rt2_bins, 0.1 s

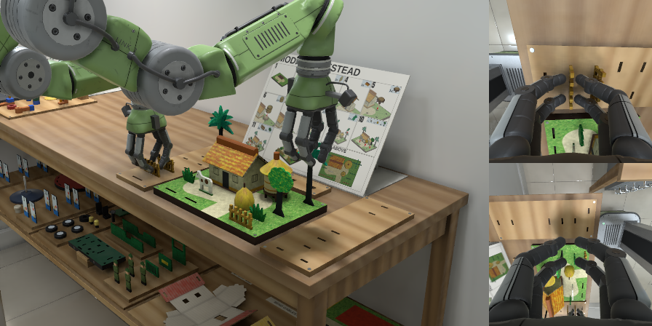R 474 -237 177, 0 1 -100, -100 0 0, 13, tips 19 -14 147, 18 14 146, -18 14 146, -18 -14 147. L 455 253 27, 7 0 -100, 100 0 7, 13, tips 18 14 146, 18 -14 146, -18 -15 146, -18 14 147. Base. Camera -289 -874 535, 64 68 -35, 73 -69 0

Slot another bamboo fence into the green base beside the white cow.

0 127 114 130 128 128 128 230 128 128 128 128 128 128 128 128 128 128 128 128 128 128 128 128 128 128 229 128 128 128 128 128 128 128 128 128 128 128 128 128 128 128
